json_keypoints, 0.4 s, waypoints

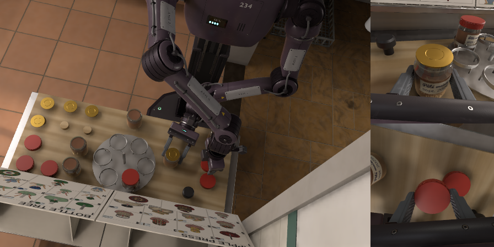R 465 61 953, 0 0 -100, 96 29 0, 58. L 460 -76 928, 91 -25 -34, -27 -96 0, 57. Base. Camera 953 -112 2227, -44 4 -90, -17 98 13
{"right": {"points": [465.3, 61.7, 1073.4, 427.7, 50.1, 953.5, 502.3, 72.9, 953.3]}, "left": {"points": [351.8, -45.5, 969.3, 450.2, -112.8, 928.3, 470.7, -38.4, 928.1]}, "base": [0.0, 0.0, 0.000]}

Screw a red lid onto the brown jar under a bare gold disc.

{"right": {"points": [480.1, 34.0, 1095.6, 467.8, 4.4, 975.5, 492.5, 64.4, 975.7]}, "left": {"points": [352.0, -45.4, 969.0, 452.0, -106.2, 927.6, 469.0, -44.7, 927.4]}, "base": [0.1, -0.1, 0.000]}
